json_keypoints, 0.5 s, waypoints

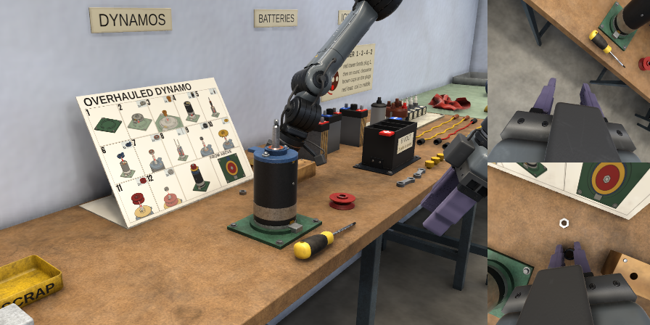R 523 -315 19, 42 -6 -91, -14 -99 0, 22. L 293 147 153, 45 -24 -86, -27 -95 13, 50. Base. Camera 562 771 427, 1 -95 -30, -100 -1 -1
{"right": {"points": [472.7, -307.8, 128.1, 526.1, -294.4, 19.4, 520.0, -335.8, 19.4]}, "left": {"points": [239.2, 176.7, 256.1, 284.0, 114.1, 157.6, 302.7, 180.7, 148.5]}, "base": [0.0, 0.0, 0.000]}

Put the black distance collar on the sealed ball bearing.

{"right": {"points": [469.0, -235.9, 307.0, 521.1, -232.1, 198.4, 518.2, -253.2, 198.4]}, "left": {"points": [239.2, 176.8, 256.0, 284.1, 114.2, 157.6, 302.8, 180.8, 148.5]}}
